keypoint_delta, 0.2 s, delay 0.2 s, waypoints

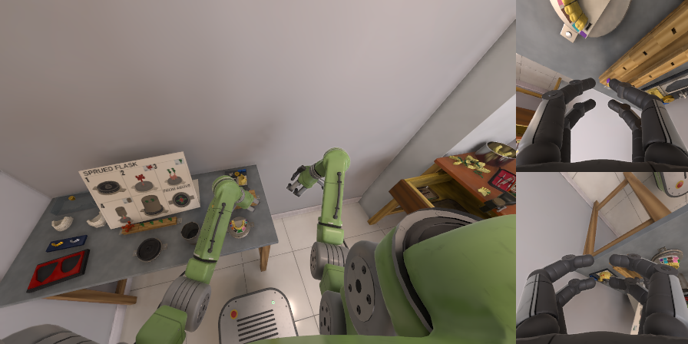R 159 636 450, -39 89 24, -46 4 -89, 19, tips 19 -17 130, 18 17 131, -18 17 131, -18 -17 131. L -35 695 399, 28 90 34, -77 0 64, 18, tips 18 17 147, 18 -17 146, -18 -17 147, -18 18 147. Base. Camera 779, 0 77 64, 100 0 0

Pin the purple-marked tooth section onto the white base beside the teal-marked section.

R500500500498500496502500504t500500500i500500500m500499499r500501499 L504502541528500488516500464t500500500i500500500m500499500r500500500 B500500500
